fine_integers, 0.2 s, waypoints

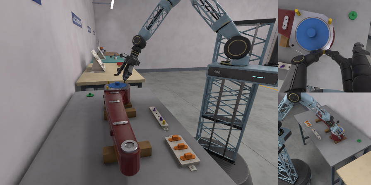R 429 -618 186, 38 -19 -91, -48 -88 -2, 5, tips 0 -17 175, 30 101 174, 0 12 177, -30 95 176. Camera 1149 125 441, -72 -60 -34, -64 76 1
42899,-61773,18585,28911,-7435,6441,495,0,-1664,17459,3035,10116,17445,0,1161,17681,-3034,9481,17649

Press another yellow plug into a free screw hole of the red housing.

42900,-61776,18074,28910,-7439,6439,0,0,391,16518,3034,10715,17017,0,-1964,15954,-3034,9442,17666
